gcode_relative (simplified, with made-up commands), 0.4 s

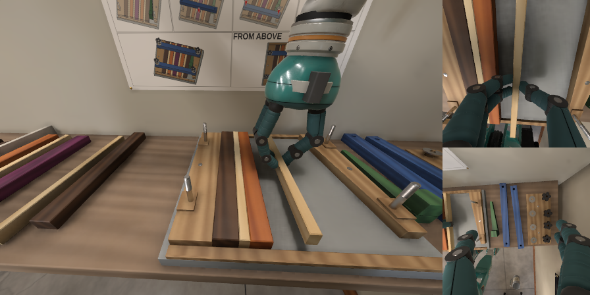R 435 -355 254, 25 3 -97, 10 -99 0, 126, tips 0 -75 146, 12 74 147, -12 74 147. L 410 -55 60, -4 4 -100, 10 -99 -5, 5, tips 0 11 144, 12 -11 146, -12 -11 146. Base. Head 9 33. Camera 196 13 211, 83 13 -55, 15 -99 0

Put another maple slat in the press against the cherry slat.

T2 G91 G1 X-0.3 Y-0.4 Z-1.3 A0.0 B0.0 C0.0 S0.0
